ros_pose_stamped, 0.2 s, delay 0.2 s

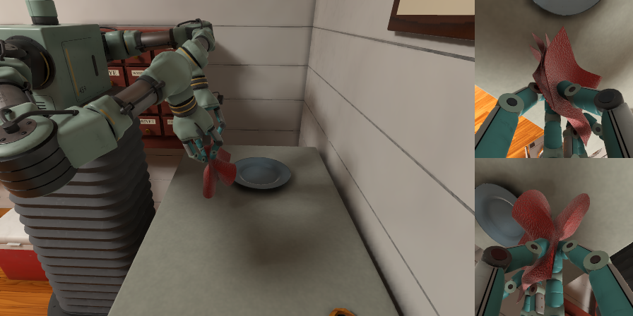R 480 -184 172, 23 30 -93, -97 4 -23, 0, tips 0 -13 147, 5 2 147, -5 3 147. L 480 -98 172, 23 -29 -93, 97 4 23, 1, tips 0 12 147, 5 -4 148, -4 -4 148. Camera 584 -812 500, -3 88 -47, 100 4 1
right_pose: {position: {x: 0.4799, y: -0.1836, z: 0.1716}, orientation: {x: -0.693, y: 0.694, z: 0.028, w: 0.191}}
right_gripper: {position: 0.0004}
right_thumb: {thumb_x: 0.0000, thumb_y: -0.0134, thumb_z: 0.1466}
right_index: {index_x: 0.0047, index_y: 0.0023, index_z: 0.1468}
right_middle: {middle_x: -0.0049, middle_y: 0.0034, middle_z: 0.1473}
left_pose: {position: {x: 0.4804, y: -0.0983, z: 0.1716}, orientation: {x: 0.693, y: 0.695, z: -0.022, w: 0.189}}
left_gripper: {position: 0.0007}
left_thumb: {thumb_x: 0.0000, thumb_y: 0.0123, thumb_z: 0.1471}
left_index: {index_x: 0.0053, index_y: -0.0040, index_z: 0.1479}
left_middle: {middle_x: -0.0044, middle_y: -0.0042, middle_z: 0.1478}

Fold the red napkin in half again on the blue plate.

right_pose: {position: {x: 0.5534, y: -0.1270, z: 0.1751}, orientation: {x: -0.691, y: 0.693, z: 0.013, w: 0.206}}
right_gripper: {position: 0.0374}
right_thumb: {thumb_x: 0.0000, thumb_y: 0.0150, thumb_z: 0.1283}
right_index: {index_x: -0.0287, index_y: -0.0167, index_z: 0.1148}
right_middle: {middle_x: 0.0288, middle_y: -0.0169, middle_z: 0.1149}
left_pose: {position: {x: 0.5535, y: -0.0418, z: 0.1757}, orientation: {x: 0.691, y: 0.694, z: -0.008, w: 0.203}}
left_gripper: {position: 0.0397}
left_thumb: {thumb_x: 0.0000, thumb_y: -0.0168, thumb_z: 0.1277}
left_index: {index_x: -0.0293, index_y: 0.0165, index_z: 0.1147}
left_middle: {middle_x: 0.0289, middle_y: 0.0167, middle_z: 0.1144}
